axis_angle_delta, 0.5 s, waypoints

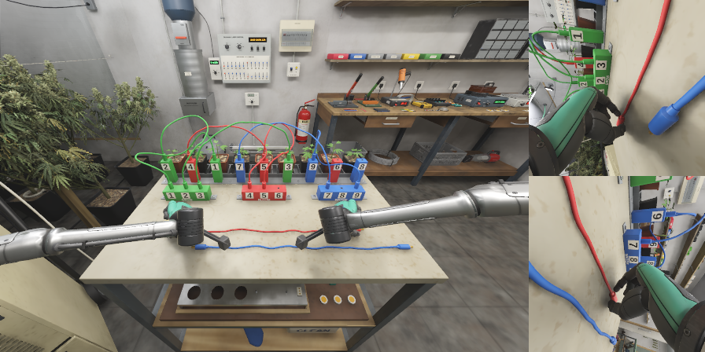R 490 -271 13, 1 -71 -70, 100 1 0, 9, tips 15 30 124, 15 65 126, 6 43 74, -10 40 66, -21 39 60. L 486 277 13, 0 71 -71, -100 -1 -2, 8, tips 14 -31 124, 15 -64 126, 6 -43 74, -10 -40 66, -21 -39 59. Base. Head 0 28. Camera 147 0 450, 81 0 -58, 0 -100 0

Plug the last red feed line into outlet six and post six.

right position: 0.0 0.1 -0.1; rotation: 0.44 0.87 0.21 0.3; gripper: 0.1; thumb: 0.1 0.7 0.0; index: 0.1 -1.1 0.0; middle: 0.0 0.0 0.0; little: 0.0 0.0 0.0
left position: -0.1 0.1 -0.1; rotation: -0.22 0.98 -0.05 0.3; gripper: 0.0; thumb: 0.1 -0.9 -0.2; index: 0.1 1.2 -0.3; middle: 0.0 0.0 0.0; ring: 0.0 0.0 -0.1; little: 0.1 0.0 -0.1
base: 0.0 0.0 0.0
